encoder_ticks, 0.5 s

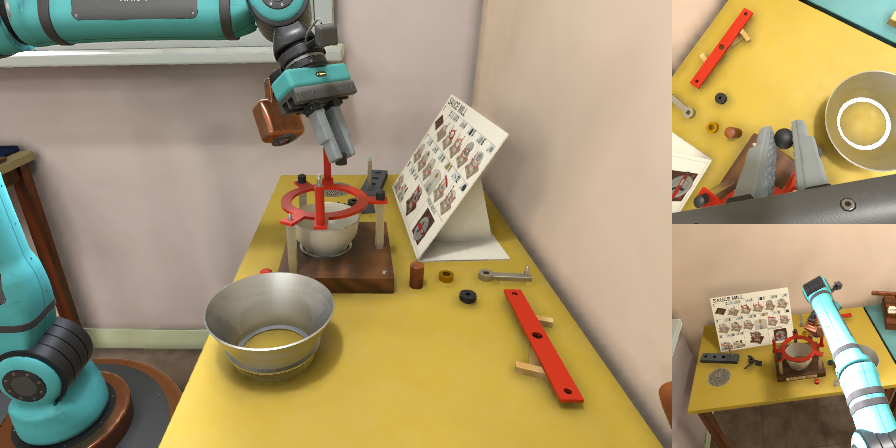R joints 55 -6 96 -25 69 -127, 334 -551 271, -13 -52 -84, -97 23 1, 16. Base. Camera -187 -900 455, 74 51 -43, 56 -83 -2
2677,1975,3145,1758,2834,601,16,0,0,2048

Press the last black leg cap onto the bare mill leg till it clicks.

2583,1883,3297,1727,2822,718,0,0,0,2048
